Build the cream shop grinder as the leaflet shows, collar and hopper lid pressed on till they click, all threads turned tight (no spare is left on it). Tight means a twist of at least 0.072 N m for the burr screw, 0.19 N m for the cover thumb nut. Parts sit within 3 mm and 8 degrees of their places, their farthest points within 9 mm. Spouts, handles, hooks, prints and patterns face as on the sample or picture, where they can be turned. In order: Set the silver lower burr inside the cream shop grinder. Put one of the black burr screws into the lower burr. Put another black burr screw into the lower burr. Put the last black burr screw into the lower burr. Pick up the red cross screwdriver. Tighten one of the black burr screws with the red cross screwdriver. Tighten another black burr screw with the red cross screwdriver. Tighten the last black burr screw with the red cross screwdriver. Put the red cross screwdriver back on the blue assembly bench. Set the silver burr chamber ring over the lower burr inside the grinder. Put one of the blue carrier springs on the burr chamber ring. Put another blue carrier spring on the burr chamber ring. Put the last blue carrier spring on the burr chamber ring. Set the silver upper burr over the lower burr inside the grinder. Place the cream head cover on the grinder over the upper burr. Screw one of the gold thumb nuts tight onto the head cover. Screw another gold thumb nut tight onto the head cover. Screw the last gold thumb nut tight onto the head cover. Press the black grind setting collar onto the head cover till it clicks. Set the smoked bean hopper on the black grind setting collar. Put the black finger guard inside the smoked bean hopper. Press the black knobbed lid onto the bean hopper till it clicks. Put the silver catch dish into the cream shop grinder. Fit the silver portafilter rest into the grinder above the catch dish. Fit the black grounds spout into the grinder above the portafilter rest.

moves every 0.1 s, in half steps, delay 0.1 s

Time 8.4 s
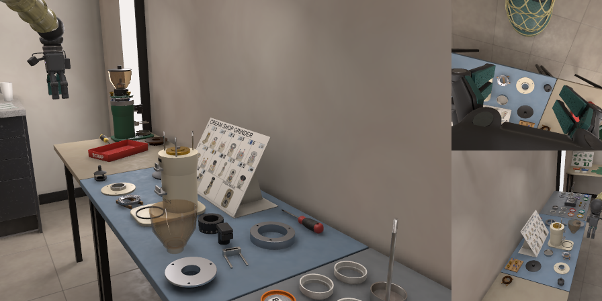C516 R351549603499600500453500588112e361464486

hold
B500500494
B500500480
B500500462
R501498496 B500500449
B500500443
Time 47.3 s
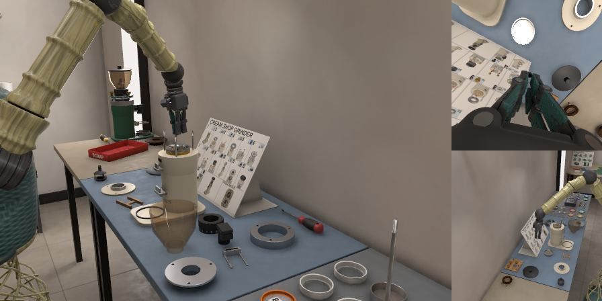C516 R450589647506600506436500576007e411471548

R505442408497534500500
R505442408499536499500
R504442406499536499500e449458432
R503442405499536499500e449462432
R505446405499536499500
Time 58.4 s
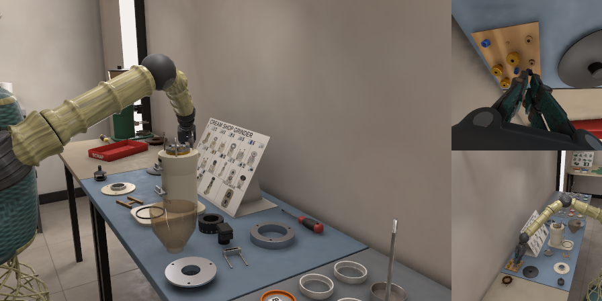C516 R452631707497591542400499493007e444526575

hold
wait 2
R500484494500498500500
R501464487499496499500e508484480
R500436479499492499500
R500416470497488500500
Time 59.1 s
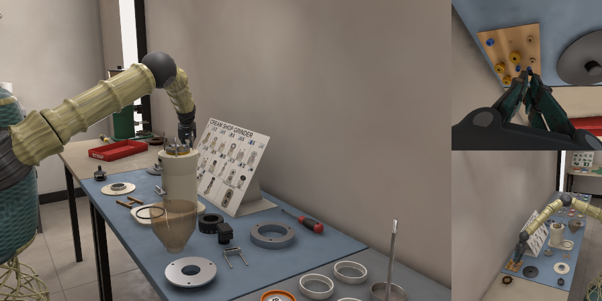C516 R452627706497591541400500492007e445524573

R501406460496486499500
R499408453494482497500
R503416440494476497500e521466435
R504424428493472499500e529474426
R507436415493468499500e532478421
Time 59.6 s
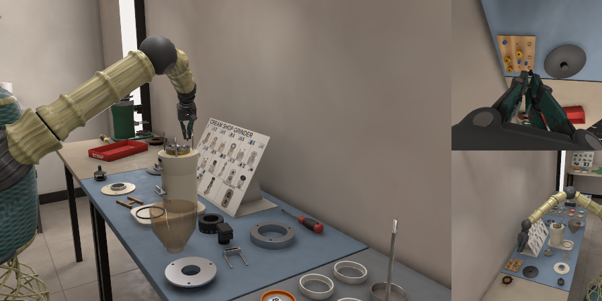C516 R453603694493592537403502477007e448512558

R506444411493466499500e531484418
R504452406493464499500e531492418
R505456402493462499500e530496416
R505458399493460499500e529500415
R505458399494460500500
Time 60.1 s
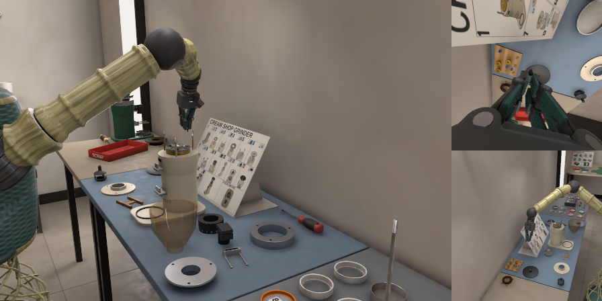C516 R454587669484594529416502447007e456508535

R505460399494460503500
R505462399494460503500
R507460401496460502500
R505458399497460503500e517512421
R504458398497460506500e516518423
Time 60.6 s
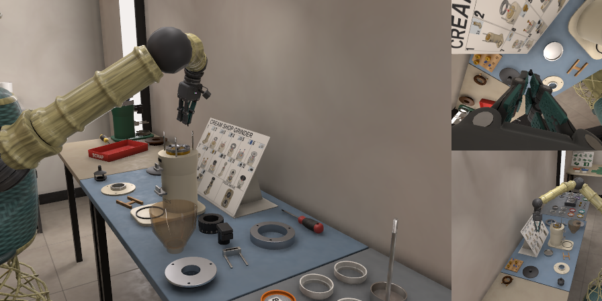C516 R456576641474595518441500419007e462508511

R505460399497460506500e512518424
R505462399497460506500
R505464399499460507500
R504474398500460508500
R506490398500460508500
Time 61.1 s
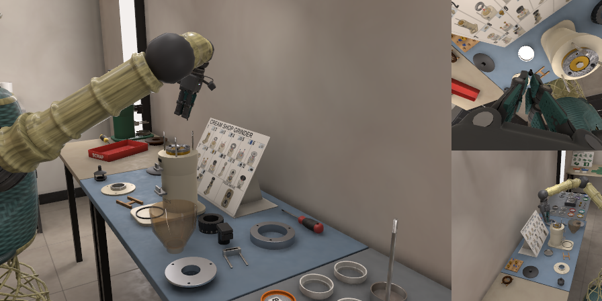C516 R458565613465594507475498403007e465513489

R507512403500462508500e512542433
R506530413500466508500e513548439
R503534438499476507500
R500524462499484504500
R499512483
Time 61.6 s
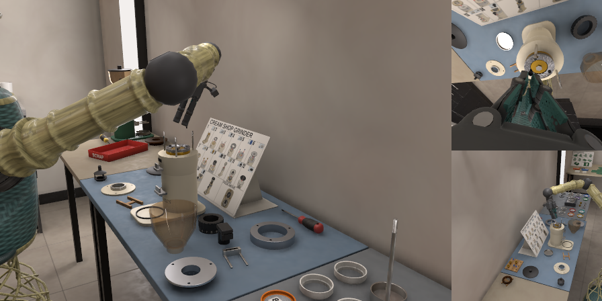C516 R459568589458591497506500400007e467522472

R498504496
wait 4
R499500501
hold
R499500501
hold
hold
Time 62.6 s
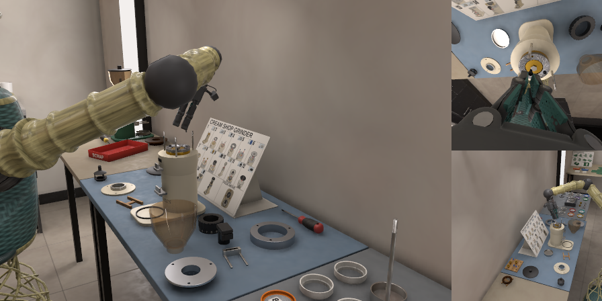C516 R459570587458590495510499400007e468524470

R499504501
R499512501501500501500
R499524501
R499534499
R500536500
R499536501
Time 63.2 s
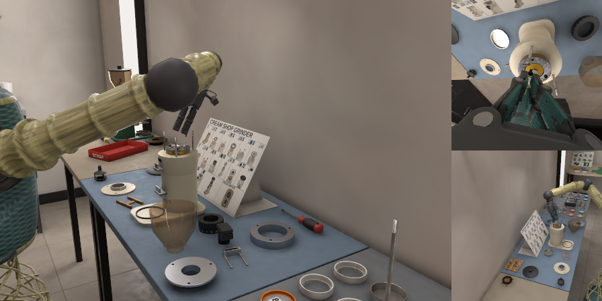C516 R459575587457590496510500400007e468525470

R499526501
R500516500
R499508499
hold
hold
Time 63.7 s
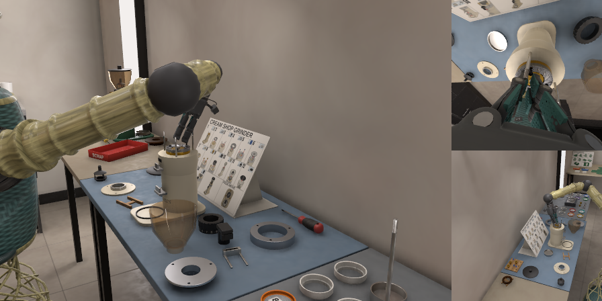C516 R459581587457590496509500400007e469527470

R499498501
hold
R499500501500498500500
R500504500
R500506500
R500508500
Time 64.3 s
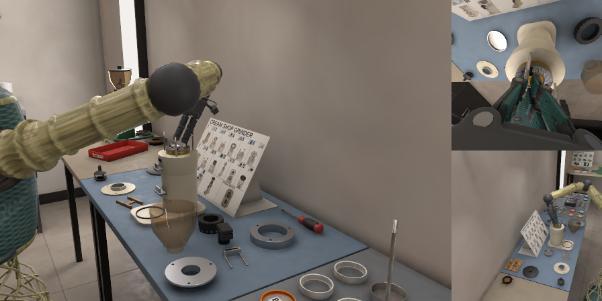C516 R459582587457590496510500401007e469528470

R500510500499500499500
R501508501
hold
hold
R501500501500500500510
R501500501500500500508
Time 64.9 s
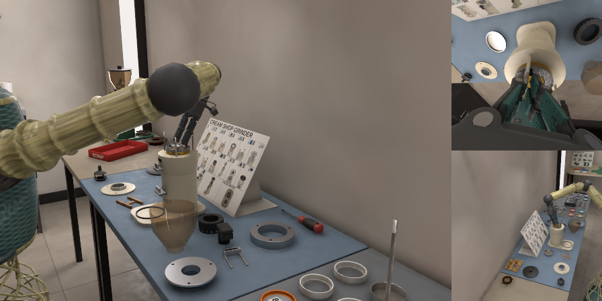C516 R459583587458591495511499401007e469528470

hold
hold
hold
R500492500
R500482500e501502499
R500466500
